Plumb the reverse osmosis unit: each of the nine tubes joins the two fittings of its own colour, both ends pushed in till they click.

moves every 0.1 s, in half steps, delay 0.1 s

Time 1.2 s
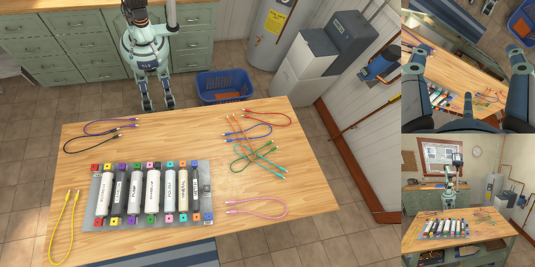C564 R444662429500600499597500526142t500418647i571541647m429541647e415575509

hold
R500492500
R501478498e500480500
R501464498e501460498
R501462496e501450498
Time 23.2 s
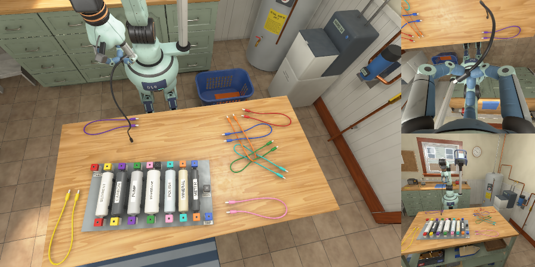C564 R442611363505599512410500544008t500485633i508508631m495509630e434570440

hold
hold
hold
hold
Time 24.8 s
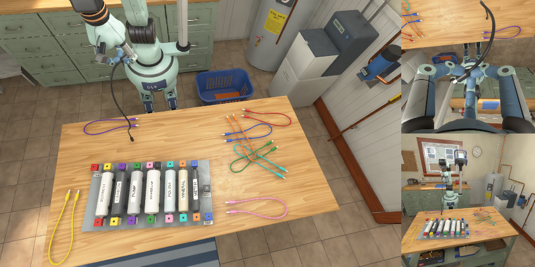C564 R442611363505599512410500544008t500485633i508508631m495510630e434570440

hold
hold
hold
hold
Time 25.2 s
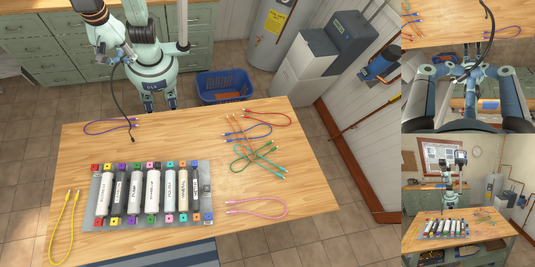C564 R442611363505599512410500544008t500485633i508508631m495510630e434570440

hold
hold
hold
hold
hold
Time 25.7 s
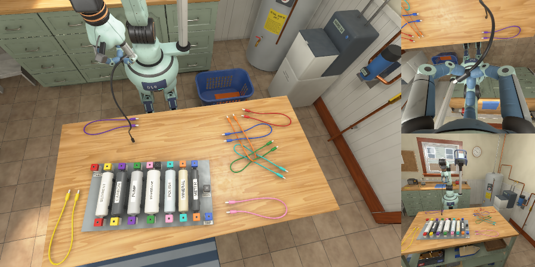C564 R442611363505599512410500544008t500485633i508507631m495510630e434570440

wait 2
R505500504500496500500
R526496512500488500500
R549490524500478500500
R574486538500468500500
R593482546500462500500
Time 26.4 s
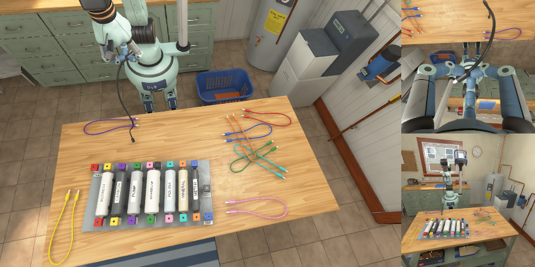C564 R447610366504599512407500536008t500485633i508507631m495510630e435570442

R599482548501458498500
R600482549501456498500
R600484547501458498500
R600486547503458500500
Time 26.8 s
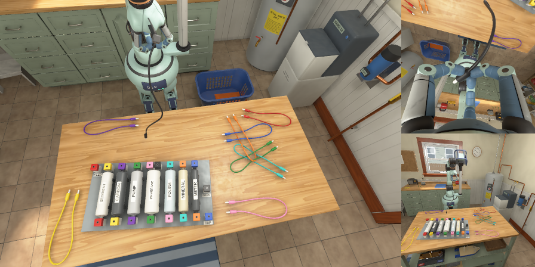C564 R467606376500599513400499506008t500485633i508507631m495510630e438569446

R597508540504458498500
R587536530502458497500
R564570510502458497500
R536596492501456498500
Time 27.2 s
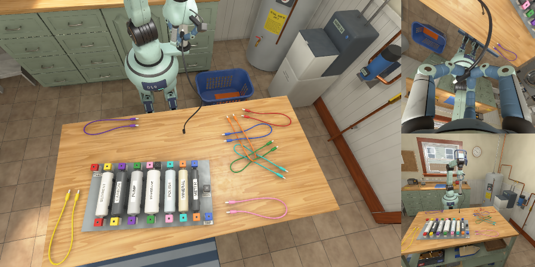C564 R488608385496599513403499474008t500485633i508507631m496510630e442569446

R518612479501456498500
R511614476501456498500
R508614476501456498500
R507610478501456498500
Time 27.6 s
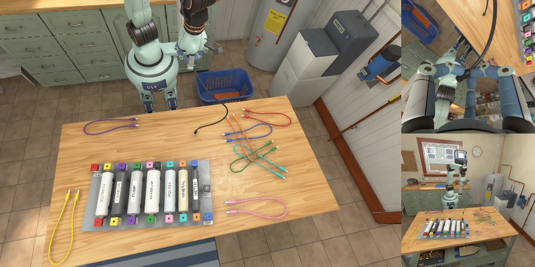C564 R494634382491599513420500441008t500485633i508507631m496510630e446571442

R501612478500456497500
R494614481500456497500
R487614488501456498500
R479610495500458500500
